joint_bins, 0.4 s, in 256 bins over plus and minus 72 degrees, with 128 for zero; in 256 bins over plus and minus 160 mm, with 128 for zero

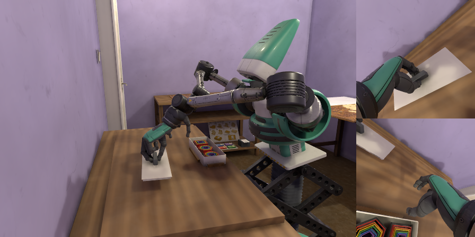R joints 143 44 -118 129 74 -76 97, 477 -107 925, 0 -1 -100, 98 -19 0, 64, tips 15 7 124, 24 86 125, 6 86 125, -10 41 66, -22 39 60. L joints 137 42 -122 101 80 -56 60, 616 145 929, 1 1 -100, -100 6 -1, 11, tips 15 -33 124, 24 -58 126, 7 -58 125, -10 -43 56, -22 -42 51. Torso joints 156. Base. Camera 681 980 1282, -18 -95 -24, -98 19 -3

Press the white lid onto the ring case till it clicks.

131 163 122 133 125 144 80 171 128 128 128 128 128 128 128 128 128 128 128 128 128 128 128 136 122 129 151 123 118 159 0 128 129 129 128 128 128 128 128 128 128 128 128 128 128 128 127 128 128 128
